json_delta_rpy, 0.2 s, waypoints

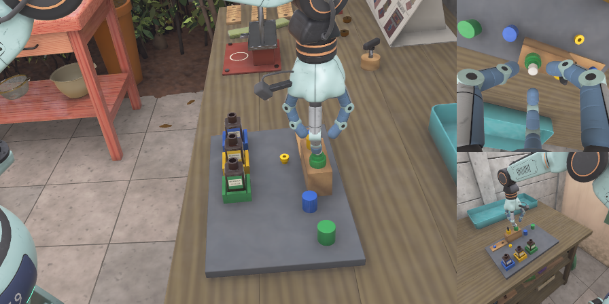R 533 304 955, 0 0 -100, -9 100 0, 41, tips 0 -28 146, 24 14 146, -25 14 147. Camera 624 -333 1423, -30 74 -60, 95 28 -12

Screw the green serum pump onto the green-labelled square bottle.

{"arm": {"position": {"x": 0.3, "y": 0.9, "z": -22.0}, "thumb": {"thumb_x": 0.0, "thumb_y": -0.9, "thumb_z": 0.2}, "index": {"index_x": 0.9, "index_y": 0.7, "index_z": -0.1}, "middle": {"middle_x": -0.7, "middle_y": 0.6, "middle_z": -0.8}}}
